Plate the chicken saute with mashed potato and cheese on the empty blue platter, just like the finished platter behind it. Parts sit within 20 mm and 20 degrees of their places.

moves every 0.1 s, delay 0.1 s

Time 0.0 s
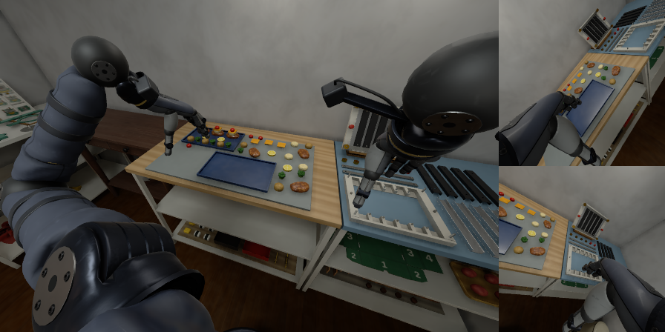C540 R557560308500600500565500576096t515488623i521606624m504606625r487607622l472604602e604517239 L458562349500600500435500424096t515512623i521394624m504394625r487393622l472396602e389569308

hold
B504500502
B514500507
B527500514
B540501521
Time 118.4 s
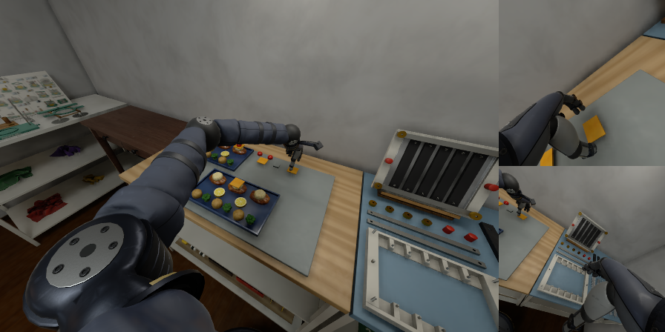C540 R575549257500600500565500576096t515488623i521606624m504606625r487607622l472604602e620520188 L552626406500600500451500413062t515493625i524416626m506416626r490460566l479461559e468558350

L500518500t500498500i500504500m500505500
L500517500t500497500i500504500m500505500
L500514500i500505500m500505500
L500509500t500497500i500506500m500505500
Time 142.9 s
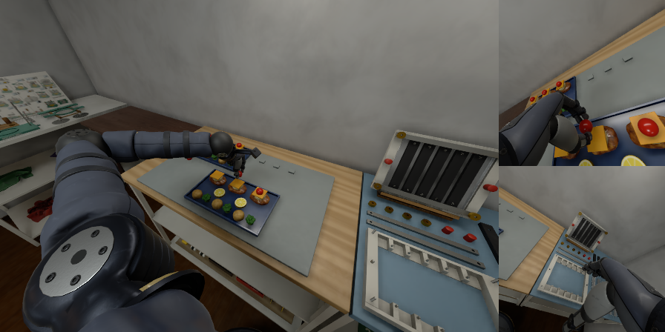C540 R575550257500600500565500576096t515488623i521606624m504606625r487607622l472604602e620520188 L488617377500600500476500403022t515474624i524438626m506437625r490459561l478460556e405557329

hold
hold
L500500500
L500501500
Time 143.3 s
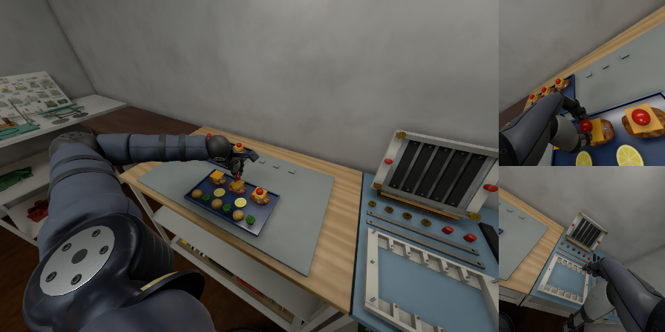C540 R575550257500600500565500576096t515488623i521606624m504606625r487607622l472604602e620520188 L487617375500600500476500403022t515474624i524438626m506437625r490459561l478460556e404557328

L500508500
L500516500
L500517500500501500500
L500512500
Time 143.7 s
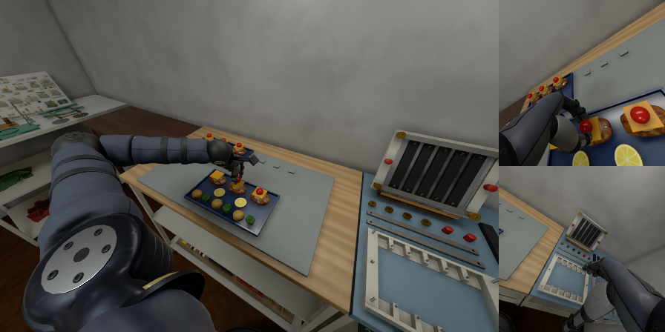C540 R575550257500600500565500576096t515488623i521606624m504606625r487607622l472604602e620520188 L487622375500600500475500403022t515474624i524438626m506437625r490459561l478460556e404558329

L500506500
hold
hold
hold
L500500500500498500500t501497500i500502500m500501500
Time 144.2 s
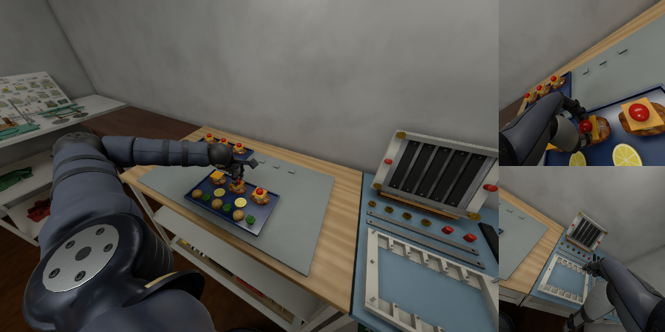C540 R575550257500600500565500576096t515488623i521606624m504606625r487607622l472604602e620520188 L487624376500600500475500403022t515474624i524438626m506437625r490459561l478460556e405558329

L500500500500497500500t500499500i500501500m500501500
Lt500501500i500499500m500499500
L500500500t500503500i500497500m500497500
L500498500t500504500i500495500m500495500
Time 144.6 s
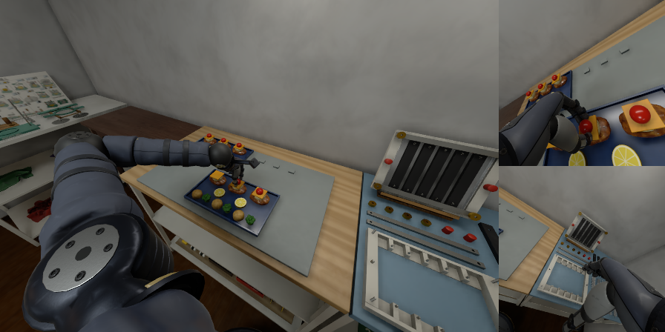C540 R575550257500600500565500576096t515488623i521606624m504606625r487607622l472604602e620520188 L487623376500600500477500403025t515476625i524437626m506436625r490459561l478460556e405558329

L500495500t500506500i500489500m500492500r500500501l500500501
L499489501t500507500i500487500m500489500r500500502l500500502
L496484503500498500500t500504500m500492500l501501503
L487484510500493500500i500496500r500500502
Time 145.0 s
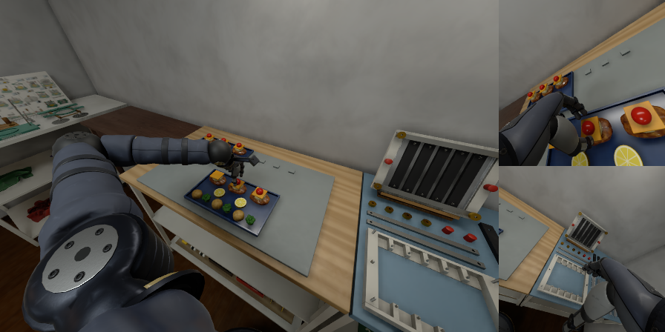C540 R575550257500600500565500576096t515488623i521606624m504606625r487607622l472604602e620520188 L486619376500600500479500402044t514483625i524423626m506424625r490459563l478460558e404557328

L477487519500489500500r500500502l500500501
L467493527500485500500r500500502l500500501
L462499531500483500500r500500502
L460505532500482500500
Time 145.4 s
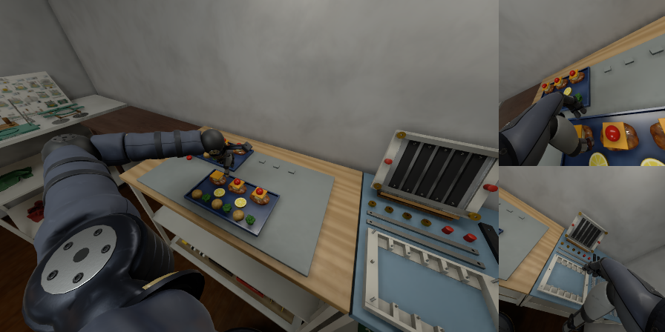C540 R575550257500600500565500576096t515488623i521606624m504606625r487607622l472604602e620520188 L474616386500600500499500400046t514484625i524423626m506423625r490459565l479461559e401558325

L461507532500482500500
L462507532501482500500
L462507532501482501500
L461507532500482501500
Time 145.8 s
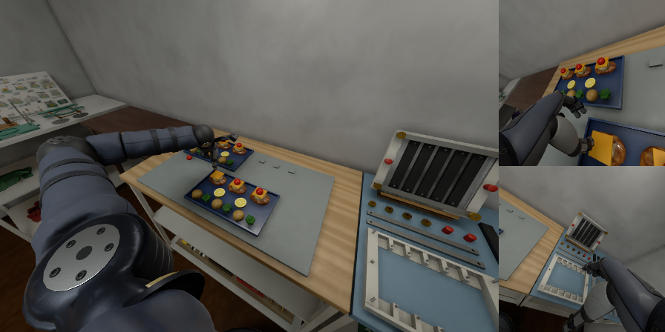C540 R575550257500600500565500576096t515488623i521606624m504606625r487607622l472604602e620520188 L457619400500600500525500403046t514484625i524423626m506423625r490459566l479461559e401558325

L461507533500482500500
L461507533501481500500
L461507532501481500500
L462506532500482501500
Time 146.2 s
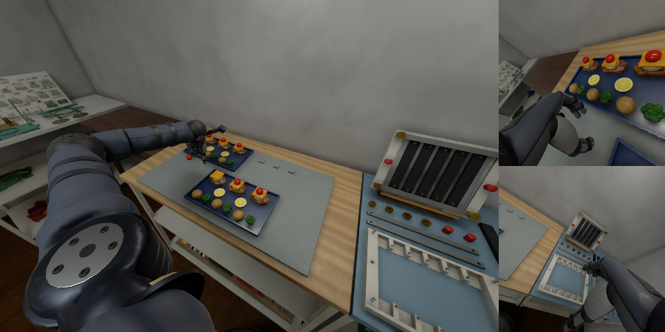C540 R575550257500600500565500576096t515488623i521606624m504606625r487607622l472604602e620520188 L440622414501600500551500414046t514484625i524423626m506423625r490459566l479461559e404558328

L462506532500482501500e517498516
L463506531501483500500e519498516
L465505529501484500500e521500517
L471503523500486501500e522501516
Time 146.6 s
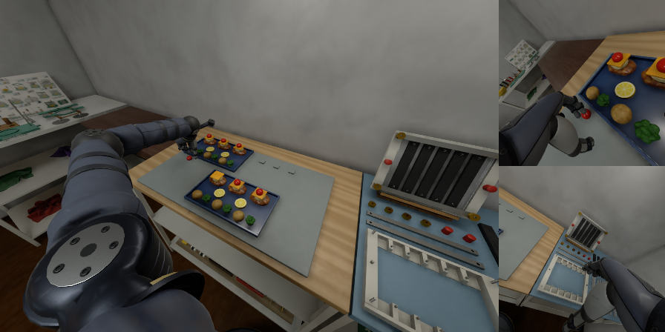C540 R575550257500600500565500576096t515488623i521606624m504606625r487607622l472604602e620521188 L424625427501600500571499429046t514484625i524423626m506423625r490459566l479461559e413558335

L480501518501490501500
L489501510501495501500
hold
hold
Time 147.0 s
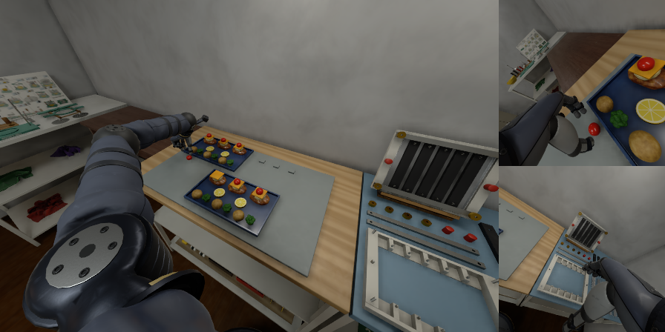C540 R575549257500600500565500576096t515488623i521606624m504606625r487607622l472604602e620520188 L418626432500600500577500436046t514484625i524423626m506423625r490459566l479461559e418558339

hold
L500508500t501495500i500506500m500504500
L500516500t501494500i500507500m500505500
L500519500t500494500i500507500m500505500
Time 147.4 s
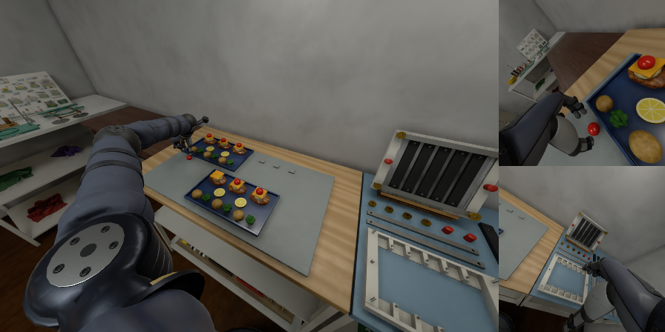C540 R575550257500600500565500576096t515488623i521606624m504606625r487607622l472604602e620520188 L418629432500600500577500436038t515480625i524428626m506427625r490459566l479461559e419559339

L501518500t500495500i500508500m500505500
L501514500t500495500i500507500m500505500
L500509500t500495500i500508500m500505500
L500504499t500495500i500508500m500505500
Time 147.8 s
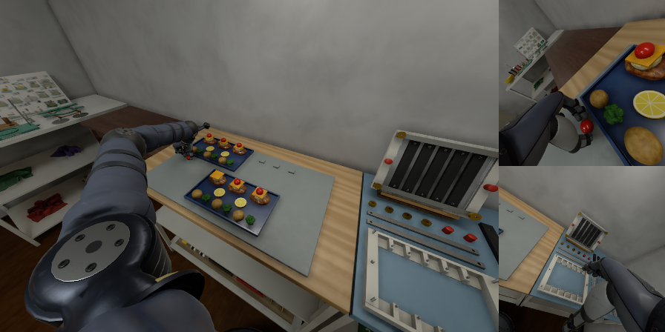C540 R575550257500600500565500576096t515488623i521606624m504606625r487607622l472604602e620520188 L418635432500600500577500436025t515474625i524436626m506433625r490459566l479461559e421561340

Lt500499500i499502499m500505500
Lm500505500
Lt500495499i499506499m500501500
Lt501492498i500508499m500501499r500500498l500500499
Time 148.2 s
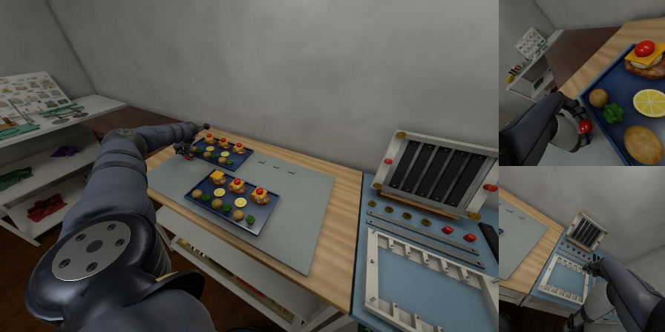C540 R575550257500600500565500576096t515488623i521606624m504606625r487607622l472604602e620520188 L418635432500600500577500436023t515475625i524438626m506436626r490459566l479461559e420561340

L500501500r500500497l500500497
L500500500i499505499
L500494500r500500497l501499498
L502486499
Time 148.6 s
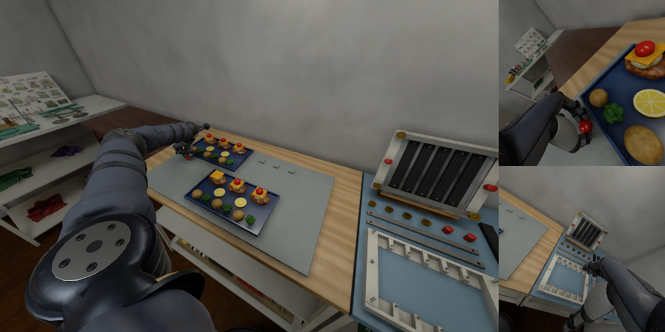C540 R575550257500600500565500576096t515488623i521606624m504606625r487607622l472604602e620520188 L418634432500600500577500436021t515474625i525439627m506436625r490459563l479460556e420561340

L507478493500502499500
L515474485500504499500
L524476475500506500500
L532481469500508500500
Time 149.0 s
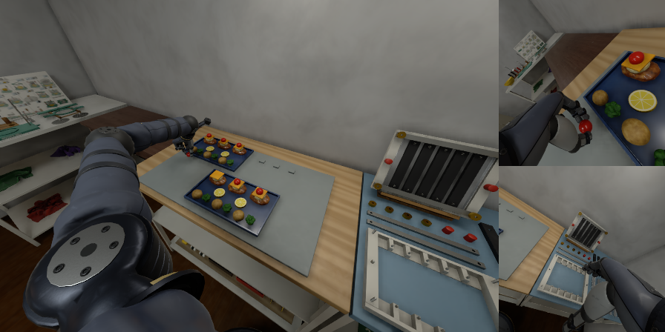C540 R575549257500600500565500576096t515488623i521606624m504606625r487607622l472604602e620520188 L425625426500600500574500432021t515473625i525439627m506436625r490459561l479460556e412558335

L535486466500510500500
L536490465499511500500
L537492464499510500500
L537493464499510500500
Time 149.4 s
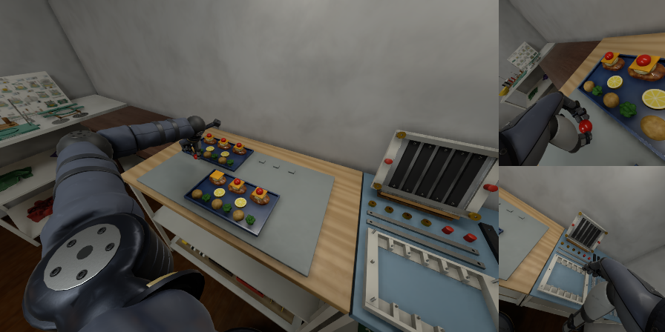C540 R575549257500600500565500576096t515488623i521606624m504606625r487607622l472604602e620520188 L440620411500600501563501422021t515473625i525439627m506436625r490459561l479460556e405558329

L537494464499510500500
L537494464499510500500
L536494465499510500500
L533496468499510499500
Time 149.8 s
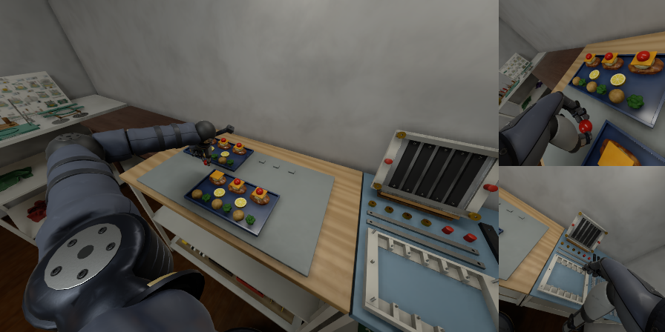C540 R575550257500600500565500576096t515488623i521606624m504606625r487607622l472604602e620520188 L455617396499600501551501414021t515473625i525439627m506436625r490459561l479460556e403558327

L526499475499508499500
L519503482499505500500
L510503490
hold
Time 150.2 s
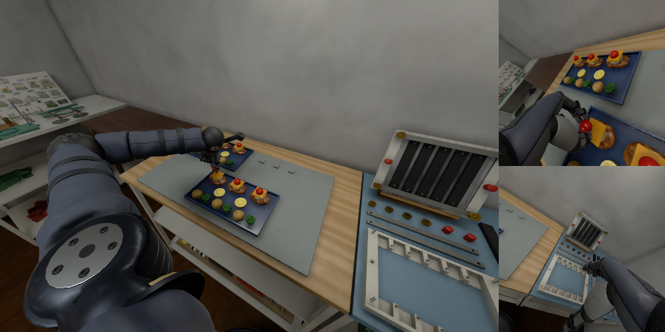C540 R575550257500600500565500576096t515488623i521606624m504606625r487607622l472604602e620520188 L464617388500600500543500410021t515473625i525439627m506436625r490459561l479460556e403558328

L500500500
hold
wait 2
L500509500
L500517500
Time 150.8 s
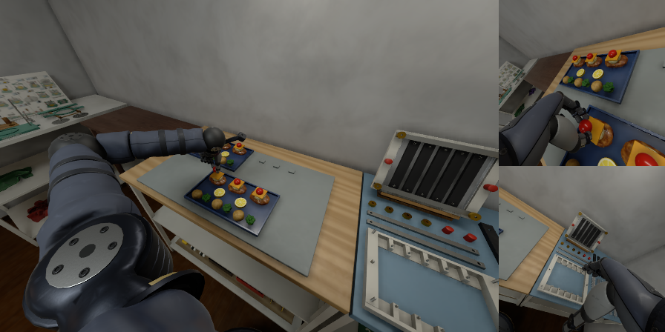C540 R575550257500600500565500576096t515488623i521606624m504606625r487607622l472604602e620520188 L464617388500600500544500410021t515473625i525439627m506436625r490459561l479460556e404558328

L500517500
L500511500
Li499506498m500502499r500499499l500500499
L500501500501501500500
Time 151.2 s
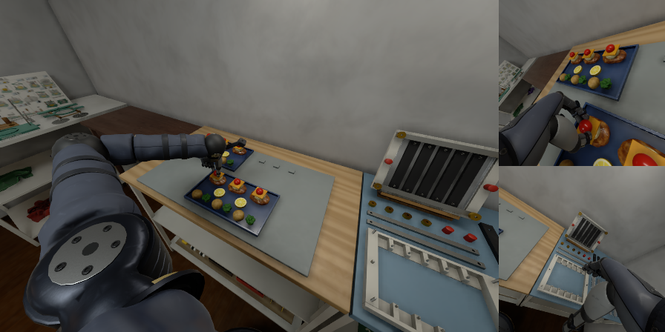C540 R575550257500600500565500576096t515488623i521606624m504606625r487607622l472604602e620520188 L464623388500600500544500410021t515474625i524439627m506436625r490459561l479460556e404558329

hold
L500501500500500500500
Lt501494499i499505498
L500501500500501500500t500498500i500502500m500501500
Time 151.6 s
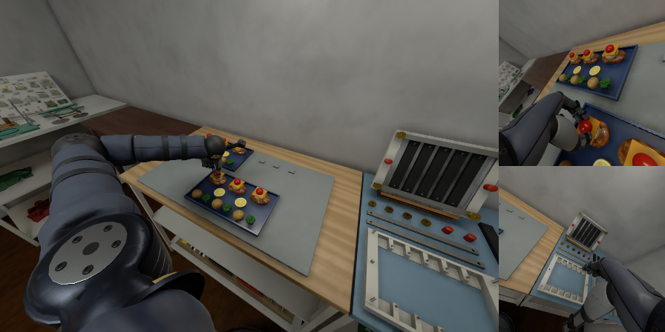C540 R575550257500600500565500576096t515488623i521606624m504606625r487607622l472604602e620520188 L464623388500600500543500410021t514474625i525439626m506436625r490459561l479460555e404558329

L500500500500502500500t500501500i500499500m500499500
L499500500500502500500t500502500i500498500m500498500
L500500500t500503500i500496500m500496500
L500498500t500503500i500496500m500495500
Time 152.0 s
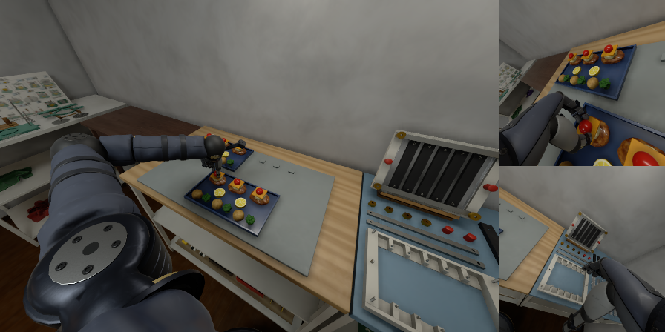C540 R575550257500600500565500576096t515488623i521606624m504606625r487607622l472604602e620520188 L464623388500600501541501409025t514476625i525438626m506435625r490459561l479460555e404558328

L500496500t501509499i501484499m500490500r500500502l500500502
L501490499t501515500i499478499m500483500
L503483497500501500500t501521500i499476499m500478500
L511479490500502500500t500520500i499480500m500480500r500500502l500500502
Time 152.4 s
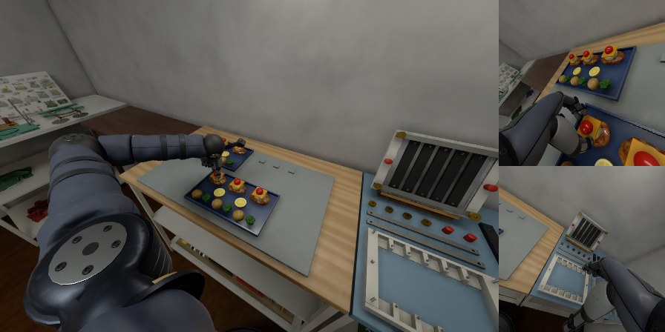C540 R575550257500600500565500576096t515488623i521606624m504606625r487607622l472604602e620520188 L464620388500600500541500409055t515488625i525418626m506420625r490459562l479460557e403558327

L522479482500504500500t500511500
L533483473500506500500r499500502
L539487468499507500500l500501501
L542491465499508500500i500501500r500501501
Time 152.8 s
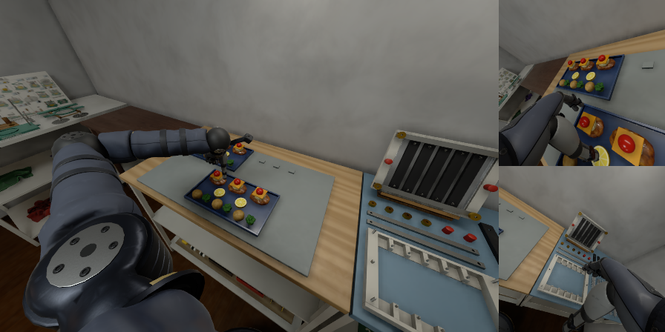C540 R575549257500600500565500576096t515488623i521606624m504606625r487607622l472604602e620520188 L475612379500600501535501406085t515503625i524403626m506404625r490459565l478460558e407557331

L542494464500508500500r500501501
Re500500500 L542495464500508500500e530495521
L542495464499508500500
L542494465499508500500
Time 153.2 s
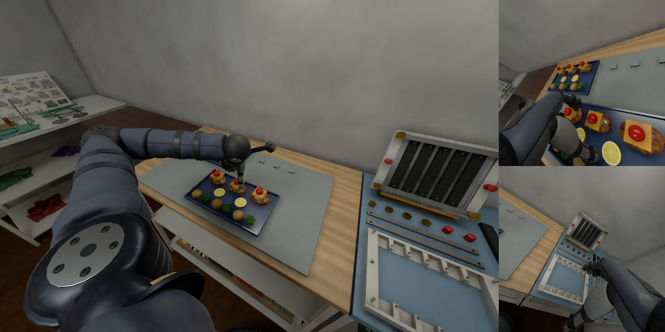C540 R575549257500600500565500576096t515488623i521606624m504606625r487607622l472604602e620520188 L493610364500600501523501403085t515503625i524404626m506404625r490460566l478461559e420556340

L542495464500508500500
L542494465500508500500e549496518
L542495464499508500500e551493516
L543494464499508500500e554492513
